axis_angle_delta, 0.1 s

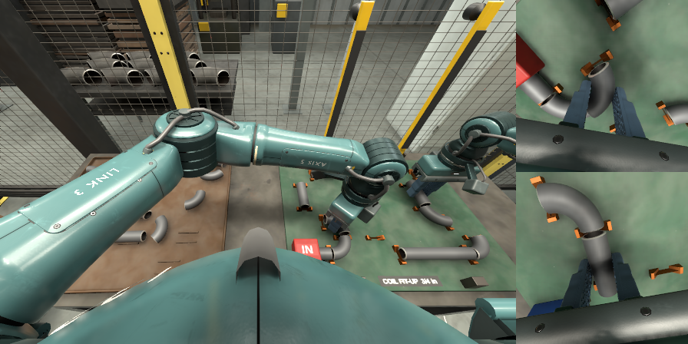R 413 -442 37, 0 1 -100, 1 100 1, 26. L 321 -194 41, -1 1 -100, 68 -73 -1, 28. Base. Head 0 49. Camera 108 0 472, 66 0 -75, 0 -100 0

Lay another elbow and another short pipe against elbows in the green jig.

right position: 0.0 0.0 -0.7; rotation: -0.85 -0.53 0.01 0.6; gripper: 0.1
left position: 0.0 0.0 -0.7; rotation: -0.64 -0.68 0.35 0.1; gripper: 0.1
base: 0.0 0.0 0.0
